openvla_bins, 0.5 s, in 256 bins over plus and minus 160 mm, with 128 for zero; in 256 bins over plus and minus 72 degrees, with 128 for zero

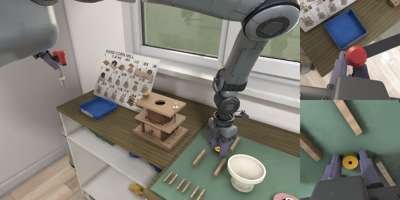R 259 187 808, 3 87 49, -48 -42 77, 35. L -428 -158 975, 59 67 45, 12 48 -87, 15. Base. Camera 1366, -3 -87 -49

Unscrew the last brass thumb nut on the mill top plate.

117 74 106 128 141 135 102 128 128 128 128 128 128 0 128 128 128
